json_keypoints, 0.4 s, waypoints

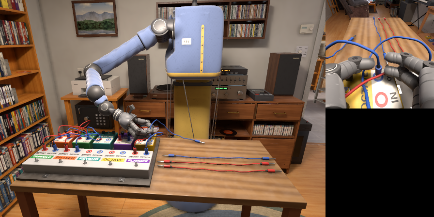R 676 -215 104, 12 90 -42, 99 -14 0, 18, tips 0 -21 159, 15 20 160, -15 20 160. Base. Camera 1542 -36 537, -94 -13 -33, -13 99 -1
{"arm": {"points": [661.1, -323.2, 154.6, 656.8, -212.7, 104.2, 694.3, -217.8, 104.0], "thumb": [0.0, -20.8, 158.8], "index": [15.2, 19.6, 159.9], "middle": [-15.2, 19.6, 160.2]}, "base": [0.0, 0.0, 0.000]}

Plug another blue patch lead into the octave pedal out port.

{"arm": {"points": [661.2, -323.1, 156.9, 656.8, -212.5, 106.7, 694.5, -217.7, 106.5], "thumb": [0.0, -21.3, 158.9], "index": [15.2, 19.4, 160.0], "middle": [-15.2, 19.7, 160.4]}}
